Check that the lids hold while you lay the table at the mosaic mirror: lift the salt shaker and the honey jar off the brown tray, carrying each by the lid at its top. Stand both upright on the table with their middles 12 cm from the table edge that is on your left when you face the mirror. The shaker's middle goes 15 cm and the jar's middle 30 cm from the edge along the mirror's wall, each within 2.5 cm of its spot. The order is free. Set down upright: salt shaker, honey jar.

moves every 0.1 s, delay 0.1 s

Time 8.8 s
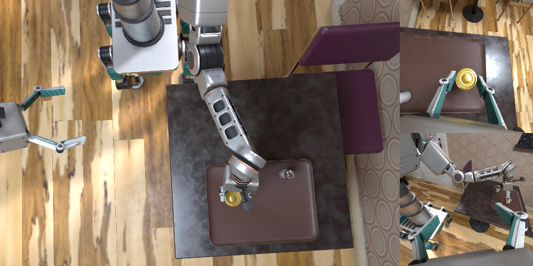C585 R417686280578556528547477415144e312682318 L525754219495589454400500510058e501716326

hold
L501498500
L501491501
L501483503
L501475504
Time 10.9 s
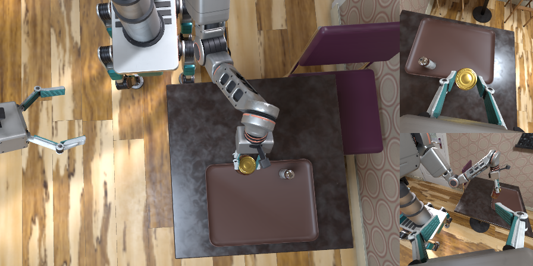C585 R417686280578555528547477415144e312682318 L538743253502588453400500497058e509738346

L524499568501493501500e537527546
L525499569501493501500e540524549
L525499569501493500500e543521552
L525500567501493500500e542517554
L523502563501493500500e540514557
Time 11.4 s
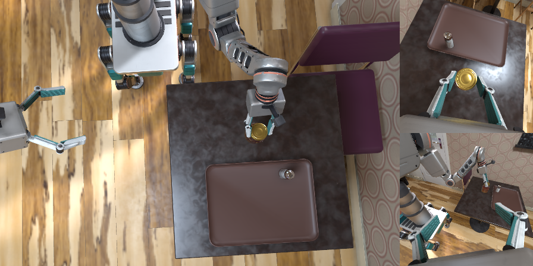C585 R417686280578555528547477415144e312682318 L549743283506588454401500486058e523748365

L520510555500494500500e523513552
L516519544e500515543
L511526530e478515529
L506528518501499500500e468512516
L503524509501499500500e469508508
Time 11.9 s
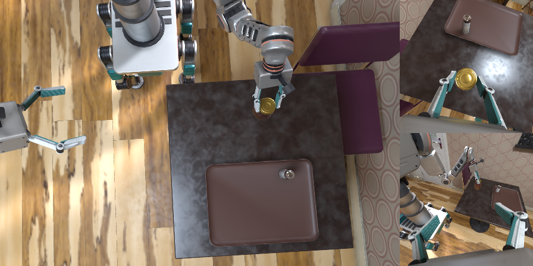C585 R417686280578556528547477415144e312682318 L555750299508588454402500481058e522754381

L501518504e476505504
L500510502
hold
hold
hold
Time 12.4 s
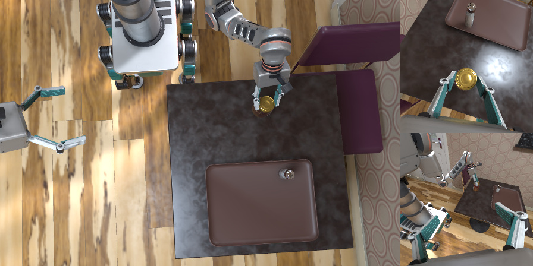C585 R417686280578556528547477415144e312682318 L555755300509589454402500481058e515755382

L500501500500500500540
L500501500500500500540
L500501500500500500540
L500501500500500500540
L500500500500500500528
